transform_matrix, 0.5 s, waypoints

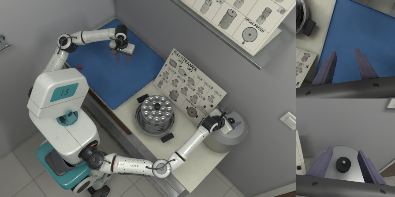R 725 -556 1107, 79 -22 -57, -26 -97 1, 64. L 523 115 1099, 1 0 -100, -46 89 0, 47. Base. Camera -65 -590 2394, 36 30 -88, 72 -69 6
right matrix: 0.553 -0.260 0.792 0.725 -0.143 -0.966 -0.217 -0.556 0.821 0.006 -0.571 1.107; gripper: 0.064
left matrix: -0.888 -0.459 0.005 0.523 -0.459 0.888 -0.002 0.115 -0.004 -0.005 -1.000 1.099; gripper: 0.047
base: 0.000 0.000 0.000

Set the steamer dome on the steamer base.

right matrix: 0.552 -0.253 0.794 0.724 -0.140 -0.967 -0.211 -0.555 0.822 0.005 -0.570 1.057
left matrix: -0.888 -0.459 0.005 0.523 -0.459 0.888 -0.002 0.114 -0.004 -0.004 -1.000 1.099
